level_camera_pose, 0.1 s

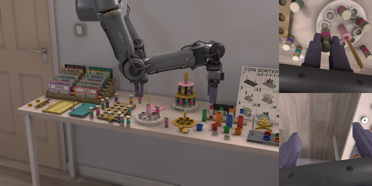R 315 537 1516, 0 100 0, 9 0 100, 94. L -3 675 1945, 4 100 0, 97 -4 -24, 19. Base. Camera 824, 0 32 95, 100 1 0
R579634629500600500509500600094 L499669736504600500597496476019 B500500500

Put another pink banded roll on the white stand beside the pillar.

L499669734504600499597495476017
